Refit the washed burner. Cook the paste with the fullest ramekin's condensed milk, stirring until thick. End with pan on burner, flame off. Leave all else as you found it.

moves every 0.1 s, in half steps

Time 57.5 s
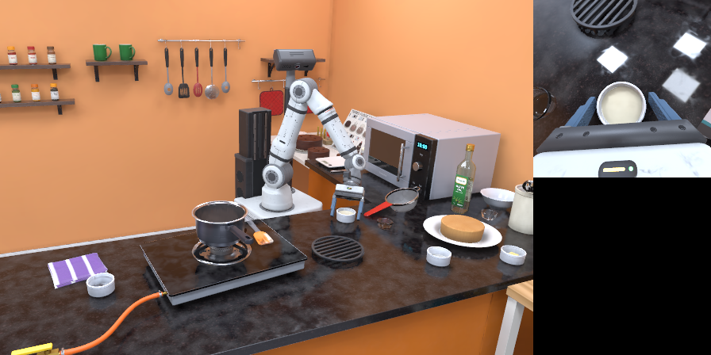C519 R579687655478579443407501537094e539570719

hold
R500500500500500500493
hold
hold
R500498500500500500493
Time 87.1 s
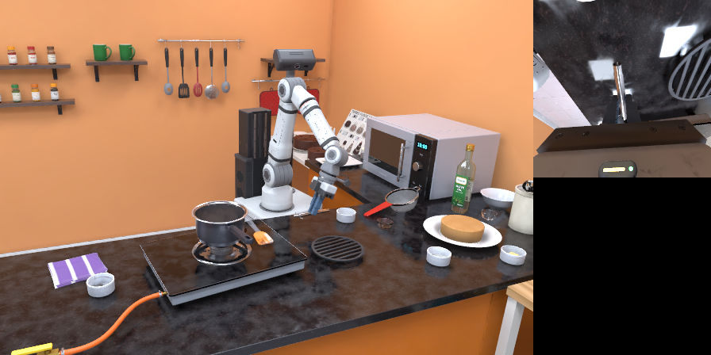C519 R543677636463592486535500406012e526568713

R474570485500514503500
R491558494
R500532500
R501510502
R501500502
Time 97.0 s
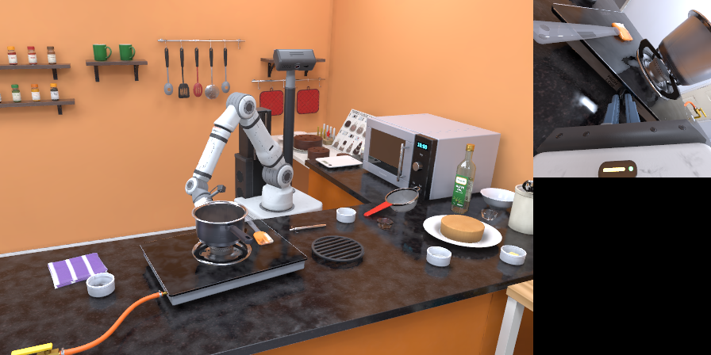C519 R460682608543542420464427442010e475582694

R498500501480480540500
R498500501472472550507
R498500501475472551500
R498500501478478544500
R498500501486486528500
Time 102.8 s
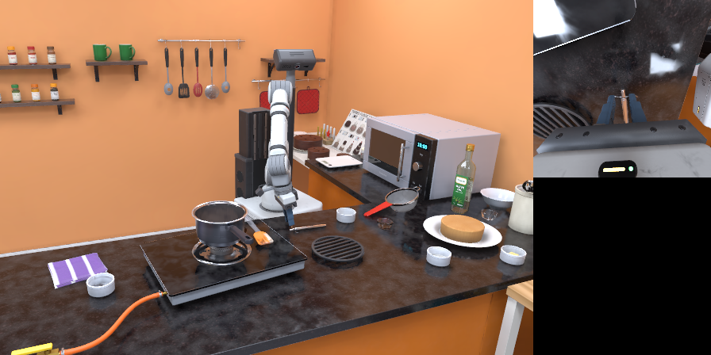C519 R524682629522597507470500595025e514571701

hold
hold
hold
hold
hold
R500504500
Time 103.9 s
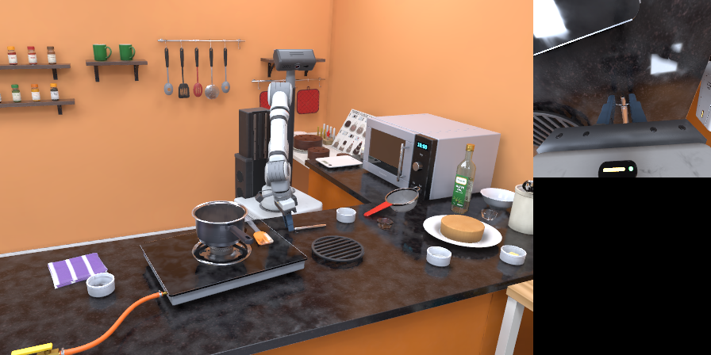C519 R524687629522597507470500595025e514572699

R500510500
R500510500
R500508500
R500508500
R500508500
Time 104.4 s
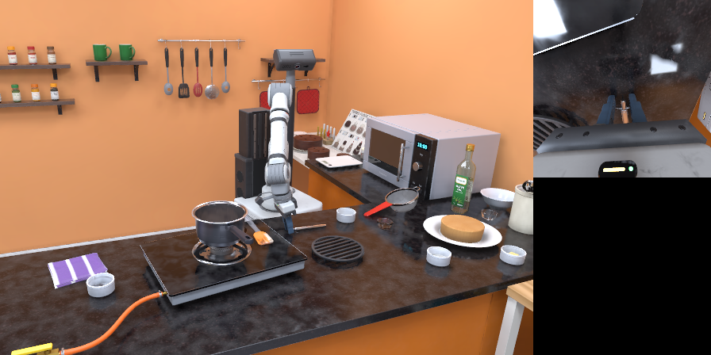C519 R524689629522597507470500595025e514572697

R500508500
R500500500
hold
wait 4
R500500500500500500476
hold
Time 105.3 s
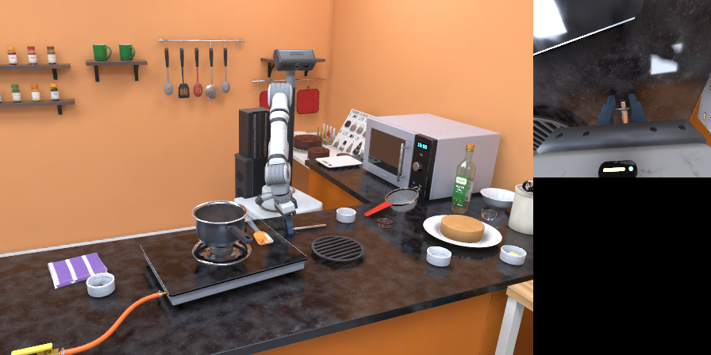C519 R524689629522597507470500595025e514572697

hold
hold
hold
hold
hold
hold
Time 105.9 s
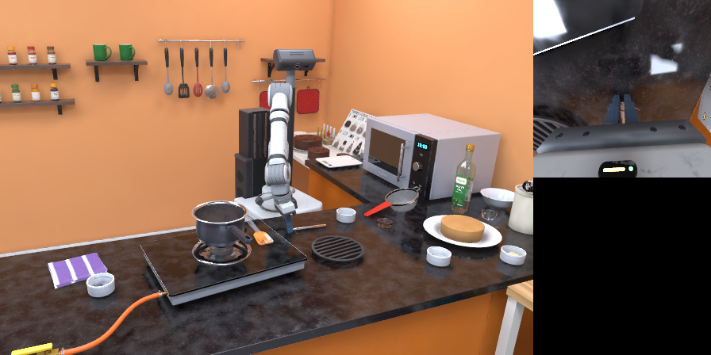C519 R524689629522597507470500595007e514572697

R500472500
R497442500500502500500
R480420497500516503500
R458418491501534504500
R438434491502548506500
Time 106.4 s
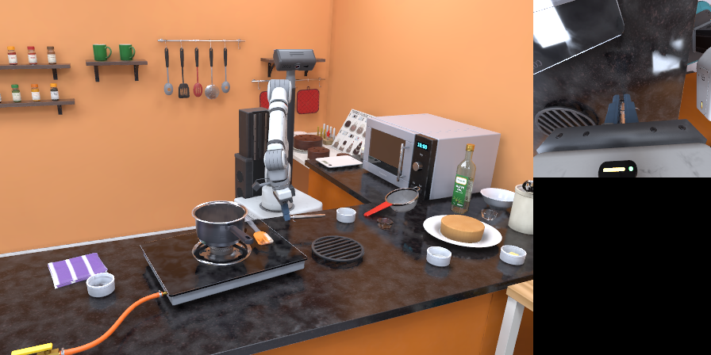C519 R519674628520598504482500598007e513569706

R426456490500558507500
R421468491500562507500
R419472495502564506500
R421476501502564506500
R422480505502562506500
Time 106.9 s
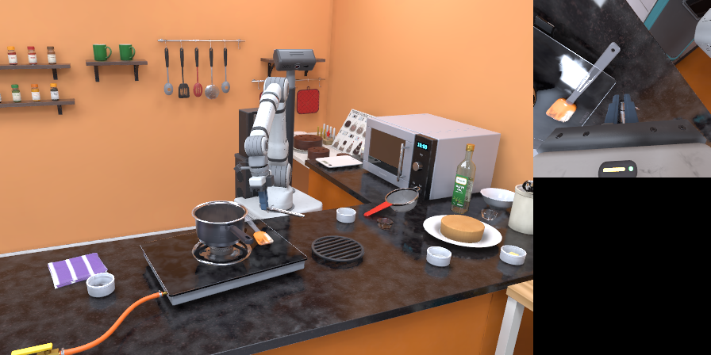C519 R498665626514599495540499592007e510568712

R421482511502562506500
R422486515504564505500
R427490522504564502500
R427494526504562502500
R429496528505562504500
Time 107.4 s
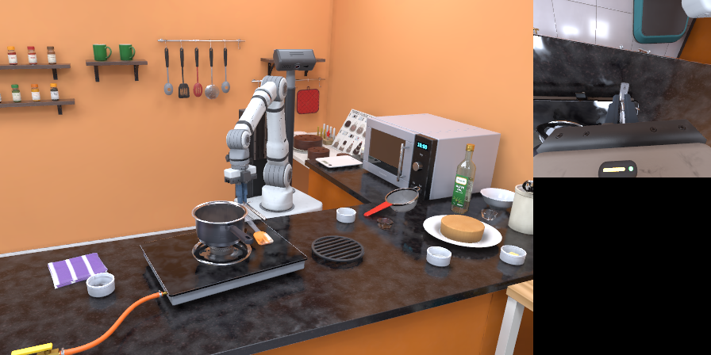C519 R477662631506600492585499553007e508568715

R432500523505562504500
R439508495504560502500
R449514461504554502500
R472518429503532500500
R494516415500512500500
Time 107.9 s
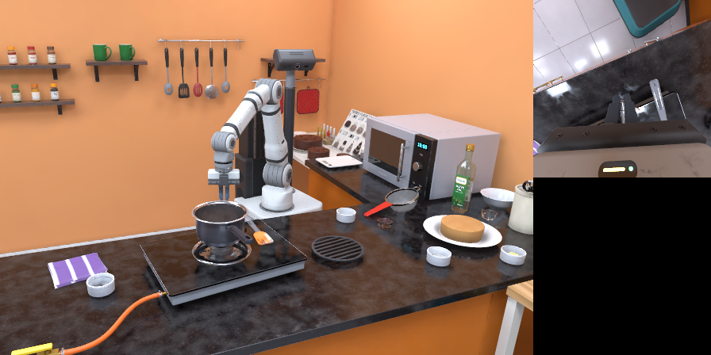C519 R463664626501600496600499507007e501570706

R503512426
R504508448
R503504473
hold
hold
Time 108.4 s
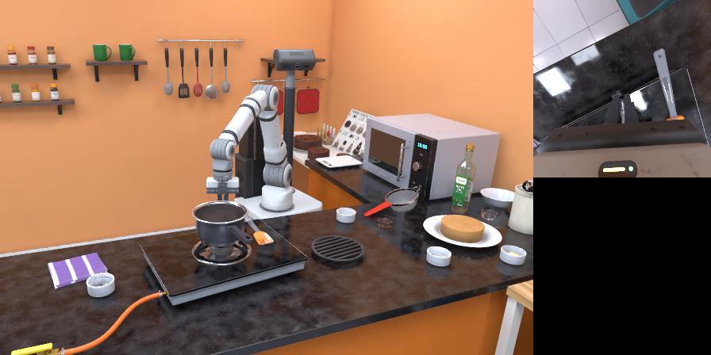C519 R463667613501600495600500506007e499574696

hold
hold
hold
R502498496
R501500492
R500502490
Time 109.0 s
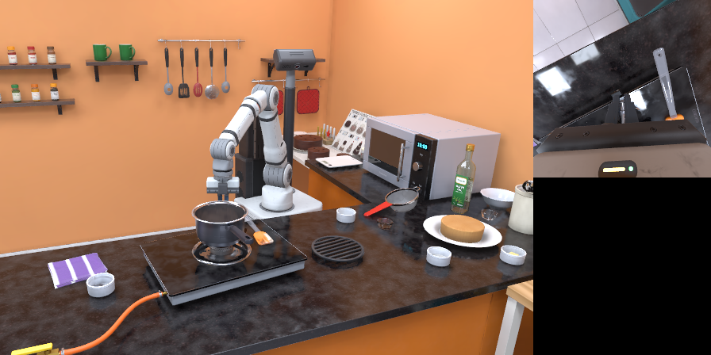C519 R464667613501600495600500506007e499574696

R500502490
R502500489
R502500489
R500502490
R501502487
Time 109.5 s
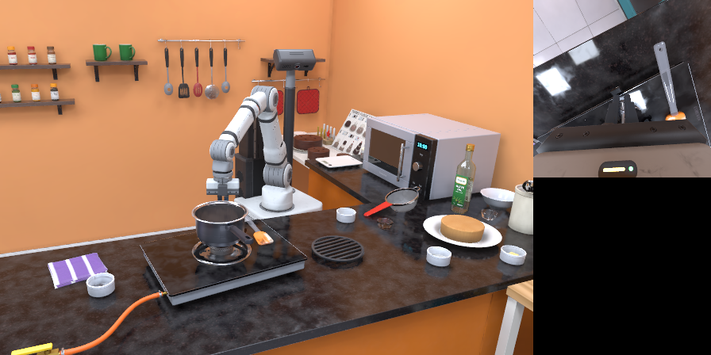C519 R464667610501600495600500506007e498575694

R501502484
R501502484
R501504482
R500504480
R501504477
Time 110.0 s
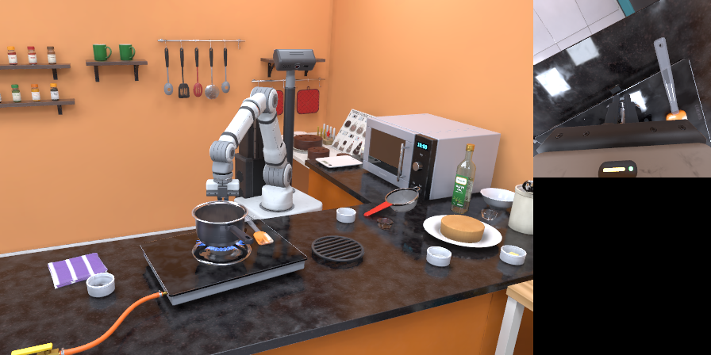C519 R464667609501600497600499506007e497576691

R501504474
R501504472
R501502494497500500500
R501500502497500500500
hold
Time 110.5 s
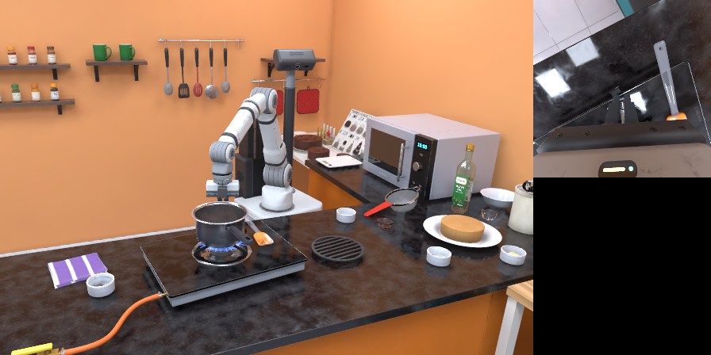C519 R464667609501600497600499506007e498576691

R500500493
hold
hold
R498496511494500502500
R497494530
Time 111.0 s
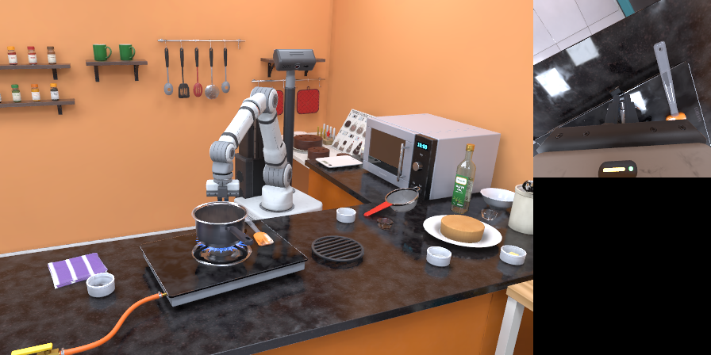C519 R464667610501600496600500506007e498575693

R497490540
R496492538
R498496524
hold
hold
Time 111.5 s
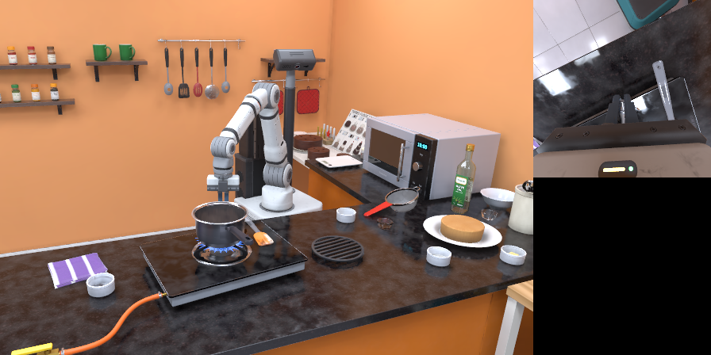C519 R463666617500600494600500506007e500573699

hold
R499494526
R497488557
R499482586500496500500
R507482594500486500500
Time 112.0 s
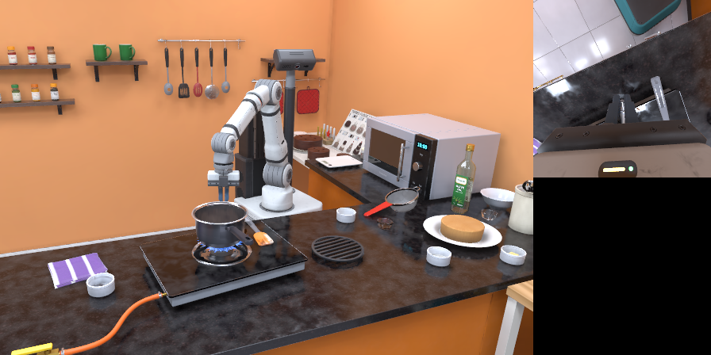C519 R463664628500600494600500507007e502570708

R530484567499466498500
R553486531496448498500
R565494497496440498500
R571500478496438498500
R570504471496436498500
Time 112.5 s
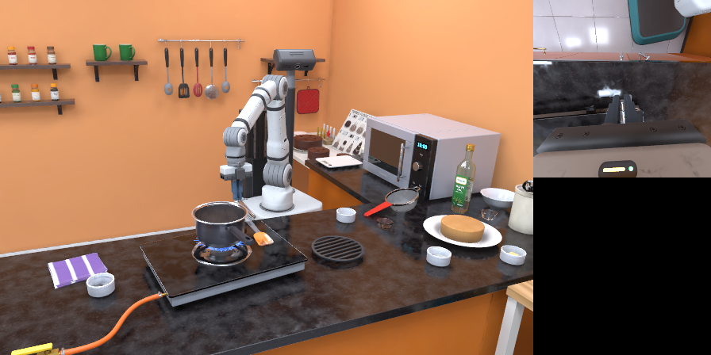C519 R477661635505600492586500551007e509567718

R573506474498436497500
R575508480496438495500
R577512483496438495500
R578518487496438495500
R578520495498438494500
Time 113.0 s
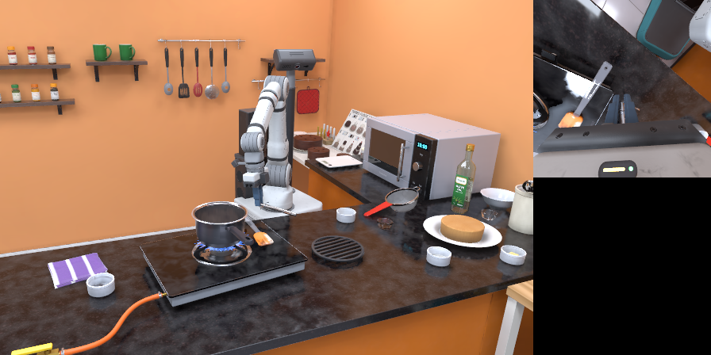C519 R497664629512599495542499591007e511567715

R577524500497438492500
R578526505498438491500
R579530509500438493500
R576536511500440493500
R560552510500454493500
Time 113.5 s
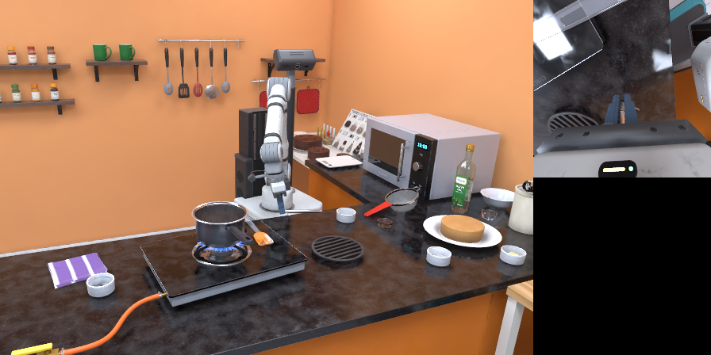C519 R518673631519598504484499599007e513568710

R539568509500468493500
R518564504499484496500
R506548501
R500524500500500500500
hold
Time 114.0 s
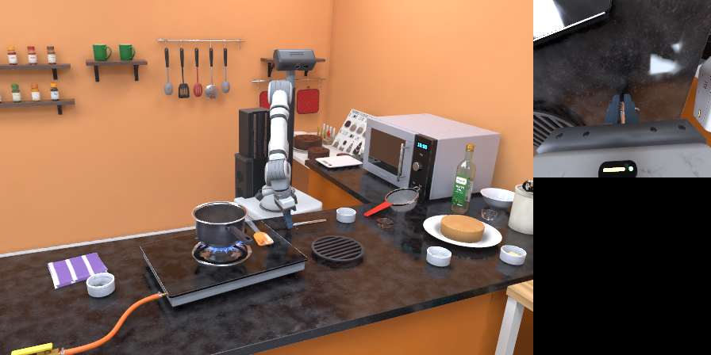C519 R524687632522597507470500595007e514571701

hold
hold
R500500500
R500504500
R500506500
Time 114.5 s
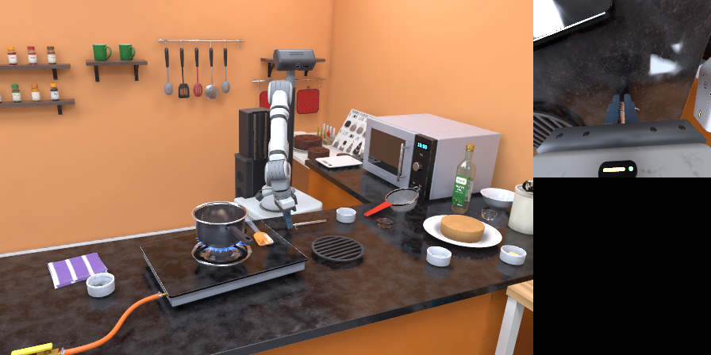C519 R524687632521597507470500595007e514571701

R500508500
R500508500
R500508500
R500508500
hold
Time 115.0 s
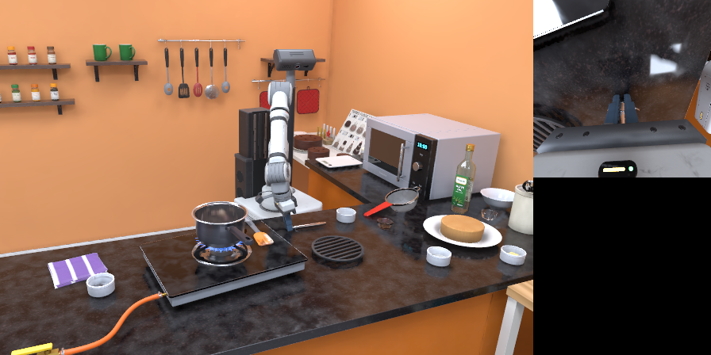C519 R524689632521597507470500595007e514571699

hold
hold
R500500500500500500515
hold
hold
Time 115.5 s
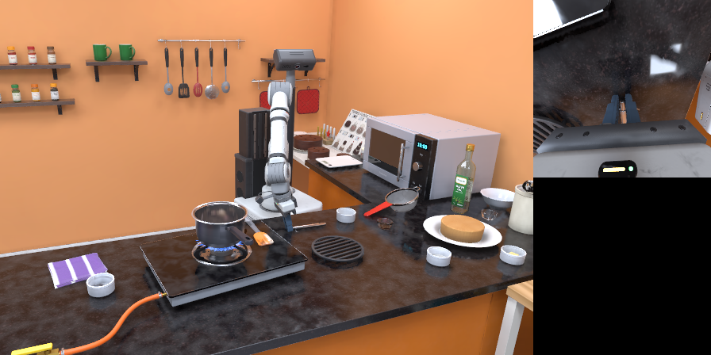C519 R524689632521597507470500595016e514571699

hold
hold
hold
hold
hold
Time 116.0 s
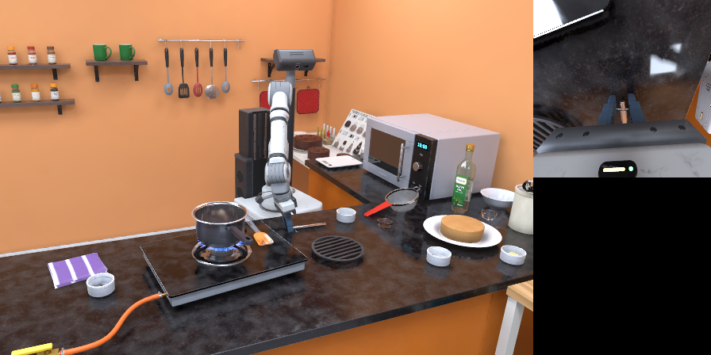C519 R524689632521597507470500595022e514571699

R498476501
R500454503500502500500
R498444504502508499500
R497450502503516498500
R491464502505528496500
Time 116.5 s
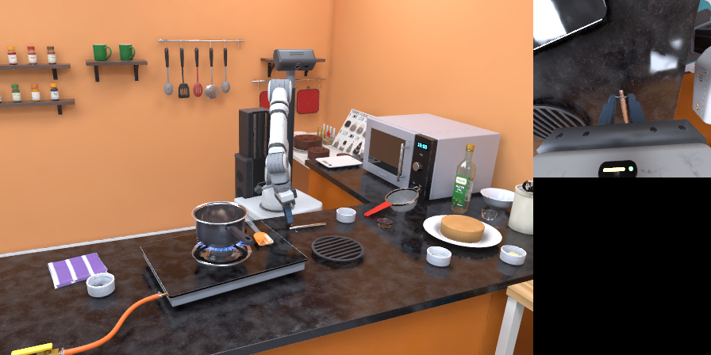C519 R523679632523597506476499597022e514569706

R488480504505540496500
R485490503506546495500
R485494503509550496500
R484494505511554494500
R484494505510556493500
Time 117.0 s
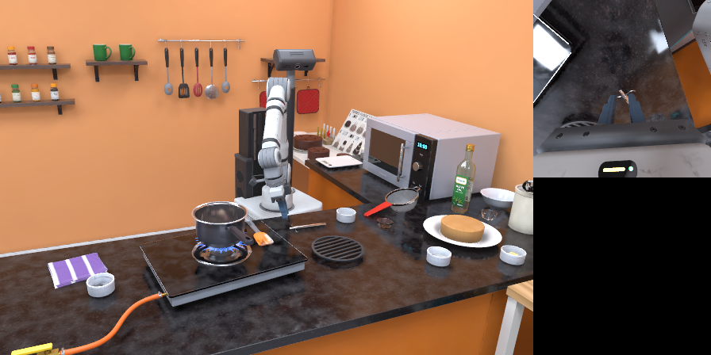C519 R519676633528596502520492598022e512568710

R481494504510560493500
R481494504511562492500
R481492504513562491500
R481492504513562491500
R481492504513560491500
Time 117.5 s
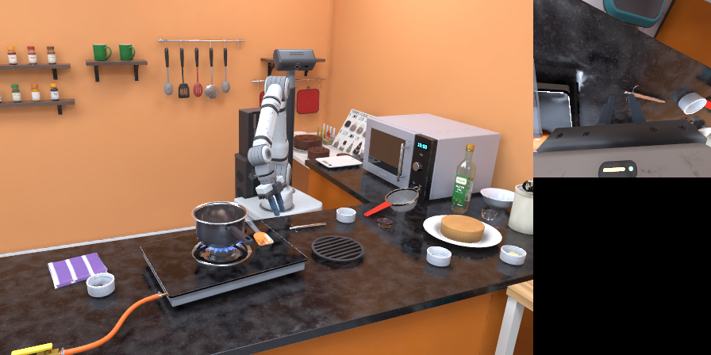C519 R514674635534594494569479569022e511567715

R481492504513560488500
R481492504513560488500
R481492504513562488500
R481490504515562487500
R480490503514560485500
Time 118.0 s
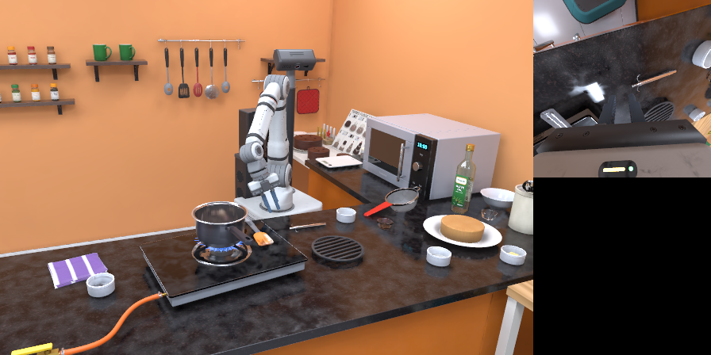C519 R509671636539591484592464517022e511567719

R480492503514558485500
R481492504514556485500
R488494501508534491500
R496498501502512496500
R500500500
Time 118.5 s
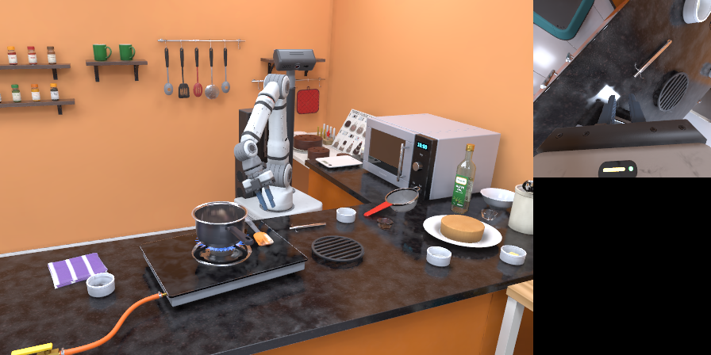C519 R505670636540589477587455478022e511566722

R500500500
R499498498502502499500
R491496502507524492500
R482492503512548486500
R478490504514558482500
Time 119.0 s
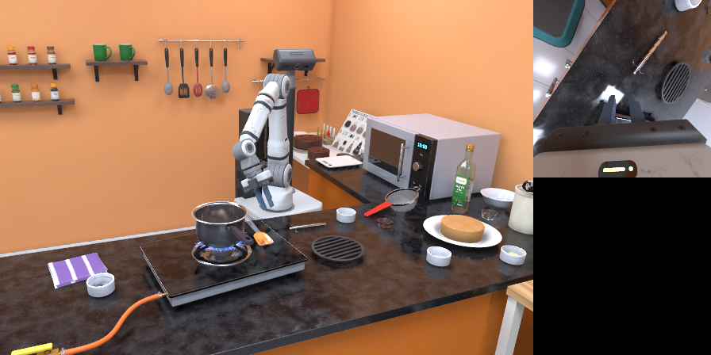C519 R503669637541587474578452461022e511566724

R478490504513558481500
R478490504515558479500
R476488505513558478500
R476490505513558478500
R476490505515558477500
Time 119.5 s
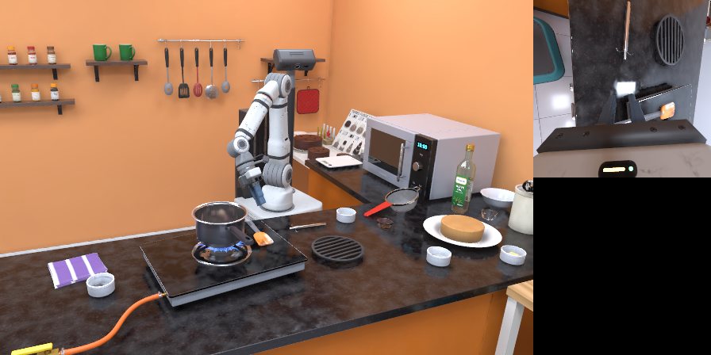C519 R497666638540584463534448422022e512566728

R476488505514558475500
R476488505511558474500
R476488505511556474500
R476488505513556473500
R474488505511556472500
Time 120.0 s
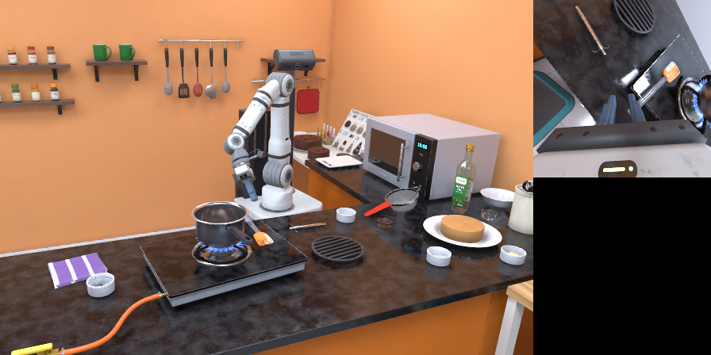C519 R490663639536580452476458413022e515566732

R475488506510556470500
R474488509510554470500
R474488509510554470500
R473488507509554468500
R475490506508554467500
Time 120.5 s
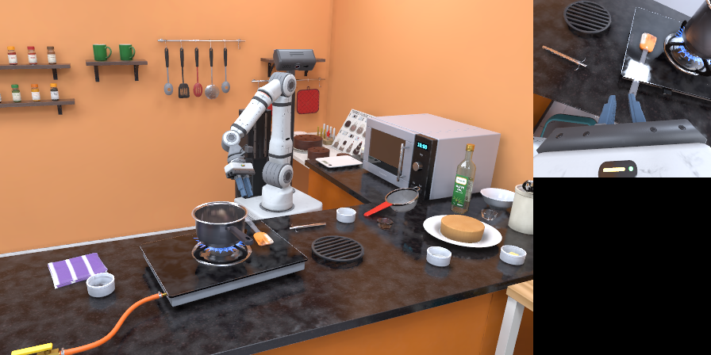C519 R483660641531575441426480436022e518566735

R477498499506552468500
R486508491505544474500
R496524478503528483500
R505534469501512492500
R506524478
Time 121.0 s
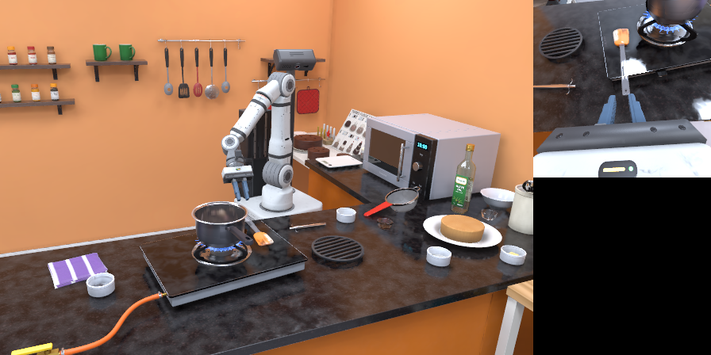C519 R481664637525572435407500464022e515566732

R504508492
hold
hold
R501508484500500500508
R505514469
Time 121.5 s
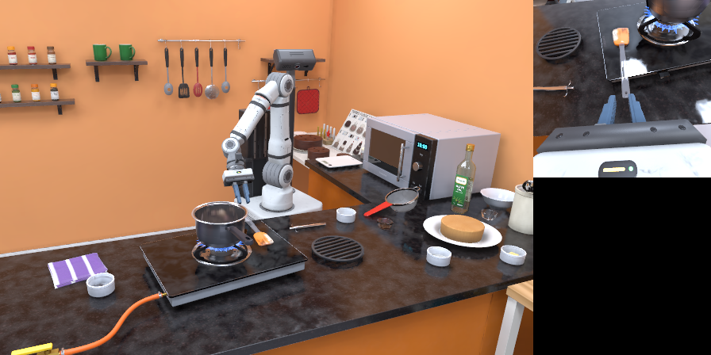C519 R481665635525572435407500464022e513566731

R507524455
R509528448
R510532450
R512532459
R510526470
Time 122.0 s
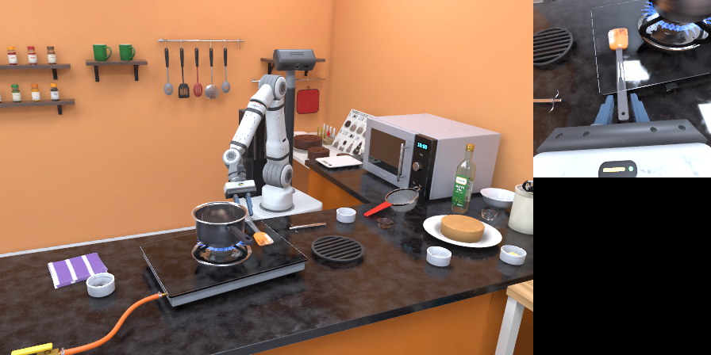C519 R484673623525572435407500464030e506567719

R507520480
R503512490
hold
hold
R500500500500500500470
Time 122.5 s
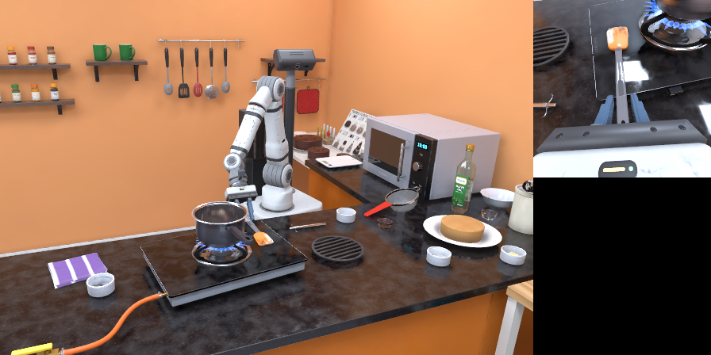C519 R485676620525572435407500464030e504568715

hold
hold
hold
hold
hold
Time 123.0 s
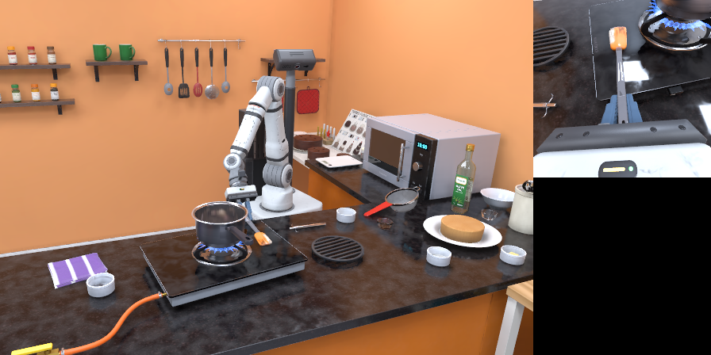C519 R485676620525572435407500464014e504568715

hold
hold
hold
R500470500
R500438497498498501500
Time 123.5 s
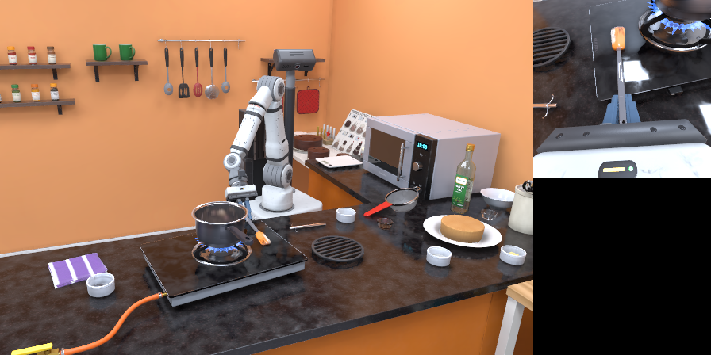C519 R485674620525572435407500464011e505568717

R500410490493488510500
R499396478490478520500
R501398467485468531500
R500406460480458537500
R498414457480454540500
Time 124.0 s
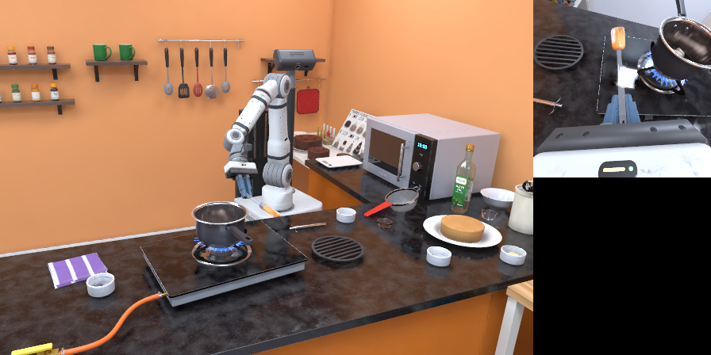C519 R485648613525570434421476444011e511566726

R495420456481456541500
R496422458482456543500
R495424459483456545500
R494426458485458543500
R494430458486458545500
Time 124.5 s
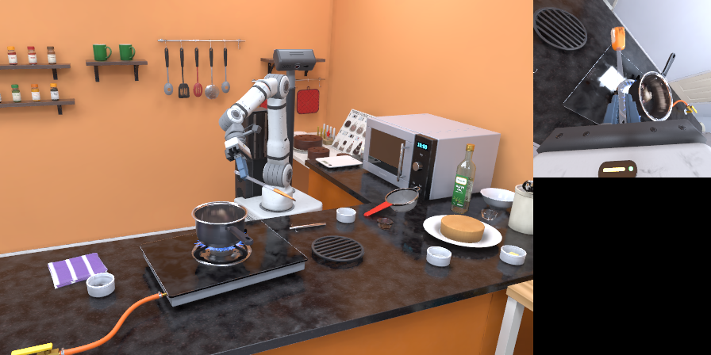C519 R483627602525571434467442426011e510566722

R491434457487458547500
R488436459487460547500
R486440458489460546500
R485442456490460547500
R484446455491460549500
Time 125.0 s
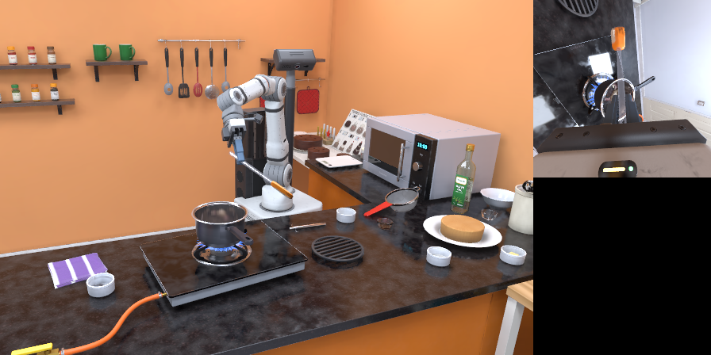C519 R479610590519574435526433431011e507568714

R481446454492460550500
R480448453495462551500
R477450452495464551500
R476452451495464551500
R474452447496464552500
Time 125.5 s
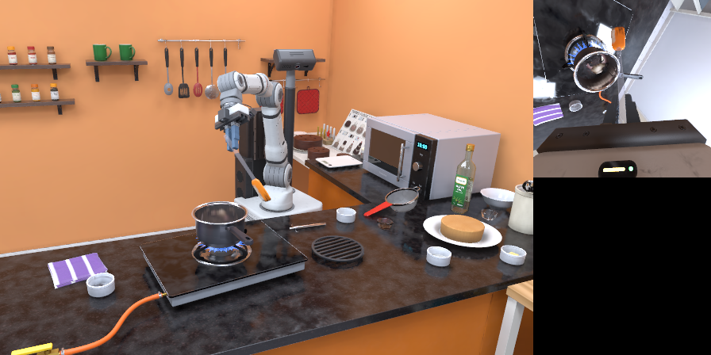C519 R474596577506577437576456453011e502572699

R472452441498466554500
R472460439495470554500
R470494440492474550500
R474534447494480542500
R483570467495488524500
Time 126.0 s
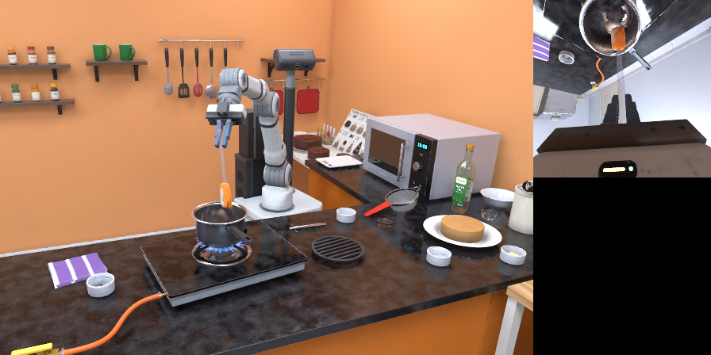C519 R466593561488573433598497478011e500579685

R494588489
R498576501498500501500
R500554503
R501530502
hold
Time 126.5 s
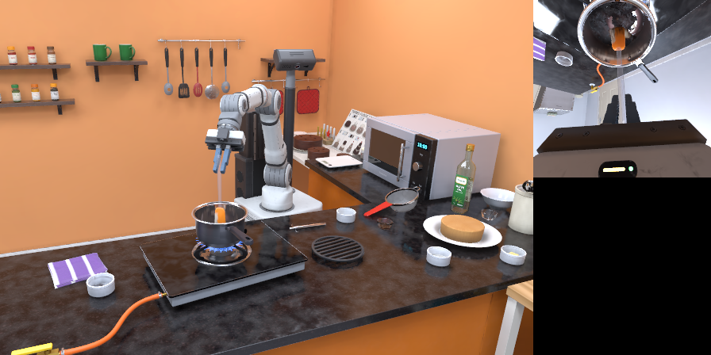C519 R465610559486572432598500480011e501577689

hold
hold
hold
R500502500
R500504500
